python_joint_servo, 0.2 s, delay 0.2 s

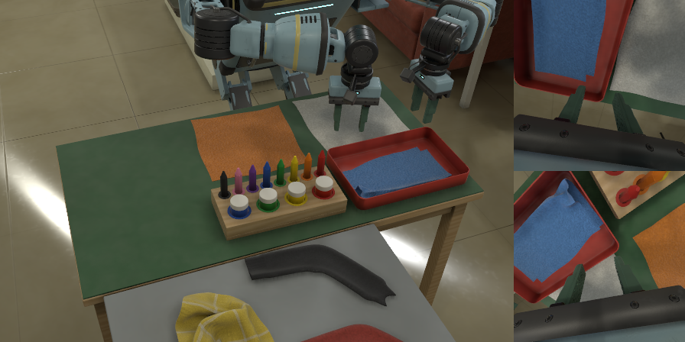R joints 139 16 -97 84 -76 88 91, 551 -42 881, 1 0 -100, -40 -92 0, 47. L joints 127 34 -82 95 93 -98 -29, 549 160 868, 0 -1 -100, -100 0 0, 44. Torso joints 279. Base. Camera 1516 -652 1731, -69 27 -67, 36 93 1
right.servo_j([2.432, 0.274, -1.700, 1.469, -1.333, 1.537, 1.585])
right.gripper.move(0.047)
left.servo_j([2.218, 0.600, -1.438, 1.665, 1.620, -1.707, -0.502])
left.gripper.move(0.044)
torso.move(0.279)
base.move(0.000, 0.000, 0.000)

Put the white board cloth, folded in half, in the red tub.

right.servo_j([2.423, 0.308, -1.675, 1.581, -1.350, 1.545, 1.370])
right.gripper.move(0.044)
left.servo_j([2.202, 0.640, -1.431, 1.773, 1.622, -1.704, -0.434])
